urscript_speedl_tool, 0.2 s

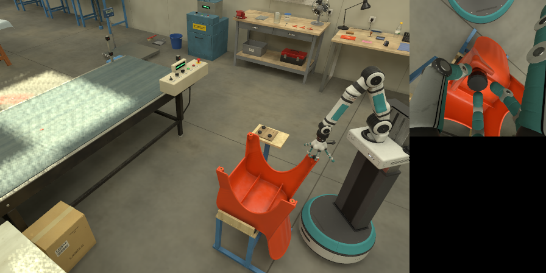R 784 1348 1475, 0 100 0, -77 0 -64, 42, tips 0 -29 147, 112 -36 130, 17 23 146, -17 24 146, -113 -36 130. Base. Camera 1840, 0 62 78, 100 0 0

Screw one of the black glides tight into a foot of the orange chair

speedl(in_tool([0.000, -0.001, 0.003, 0.00, 0.00, -1.95]), a=5)
rq_move(187)
set_thumb([0.000, 0.000, 0.000])
set_index([0.000, 0.000, 0.000])
set_middle([0.000, 0.000, 0.000])
set_ring([0.000, 0.000, 0.000])
set_little([0.000, 0.000, 0.000])
set_base([0.000, 0.000, 0.00])
